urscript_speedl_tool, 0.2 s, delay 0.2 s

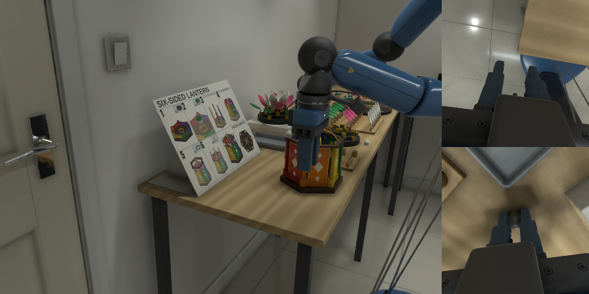R 335 472 1411, 0 100 0, -48 0 87, 16. L 188 298 729, -1 100 0, 51 0 86, 31. Base. Camera 489, 0 34 94, 100 0 0

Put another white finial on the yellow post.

speedl(in_tool([0.008, -0.013, -0.109, 0.00, 0.00, 0.00]), a=5) # right
rq_move(254) # right
speedl(in_tool([0.000, 0.000, 0.000, 0.00, 0.00, 0.00]), a=5) # left
rq_move(171) # left
set_base([0.000, 0.000, 0.00])
